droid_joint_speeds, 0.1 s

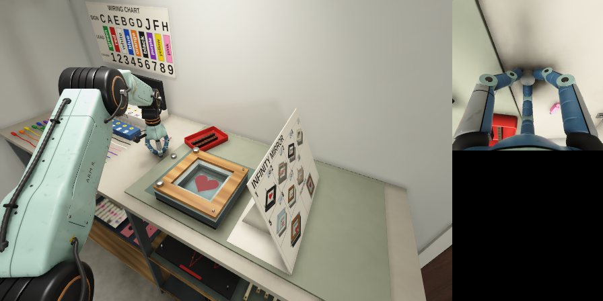R joints 2 50 64 -1 58 -20, 621 -21 856, 0 -1 -100, 95 32 -1, 21, tips 0 -19 147, 17 10 146, -15 9 146. Torso joints 255. Base. Camera -141 -247 1445, 79 -7 -61, -7 -100 3

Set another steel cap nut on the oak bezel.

[0.03, -0.14, -0.02, 0.06, 0.18, -0.15, 0.96, 0.000, 0.000, 0.000, 0.014, 0.001, 0.007, -0.008, 0.011, 0.005, 0.000, 0.000, 0.000, 0.00]
